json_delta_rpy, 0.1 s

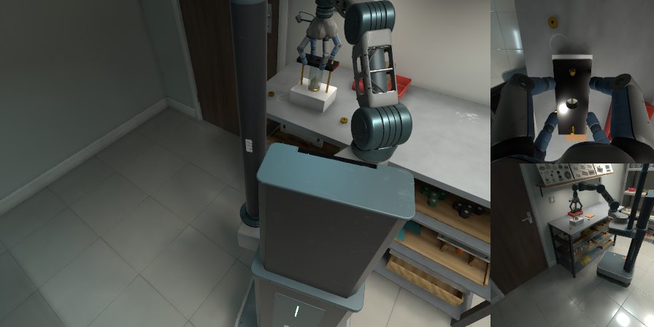R 602 139 1049, 0 0 -100, 49 -87 0, 81, tips 0 -50 157, 50 0 157, 0 50 157, -50 0 157. Base. Camera -452 12 1564, 63 28 -73, 36 -93 -5

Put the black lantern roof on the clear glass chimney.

{"arm": {"position": {"x": 0.3, "y": 0.2, "z": -1.0}, "grip": 0.41, "thumb": {"thumb_x": 0.0, "thumb_y": -5.7, "thumb_z": 1.5}, "index": {"index_x": 7.0, "index_y": 1.0, "index_z": 4.0}, "middle": {"middle_x": 0.0, "middle_y": 6.9, "middle_z": 3.0}, "ring": {"ring_x": -7.0, "ring_y": 1.0, "ring_z": 3.0}}}
